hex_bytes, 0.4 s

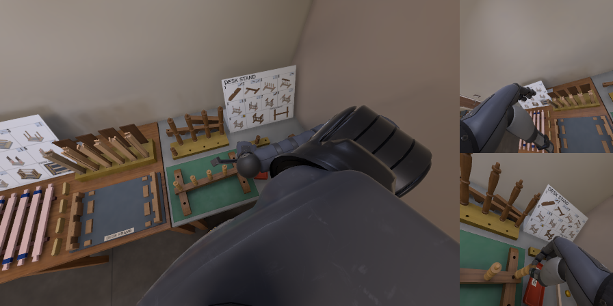R 46 638 323, 0 100 8, 5 -8 100, 0, tips 15 37 124, 16 57 126, 7 45 62, -10 42 56, -22 42 51. L -499 185 181, 0 100 0, 65 0 -76, 96, tips 15 12 123, 21 -106 124, 4 -106 125, -13 -107 122, -28 -104 102. Base. Head -41 62. Camera 801, 0 88 48, 100 0 0

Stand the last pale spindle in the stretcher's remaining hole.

8057E8822800800800FFA800800800800800800800800800800800800800800800800800800800800800000800800800800800800800800800800800800800800800800800800800800
